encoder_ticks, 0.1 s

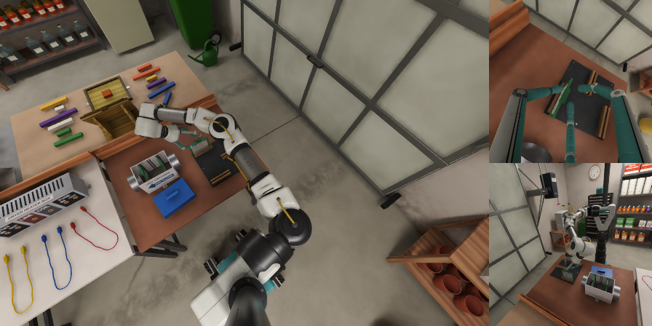R joints 95 14 -108 49 -105 104 39, 666 -240 965, -7 -61 -79, -99 12 0, 36, tips 0 -24 200, 21 12 200, -21 12 200. Torso joints 385. Camera 44 -46 1889, 33 -29 -90, -65 -76 0
3126,2211,817,2603,849,3229,2489,36,0,-24,200,21,12,200,-21,12,200,385

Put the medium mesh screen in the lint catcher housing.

3108,2204,815,2586,845,3215,2493,36,0,-24,200,21,12,200,-22,13,200,385
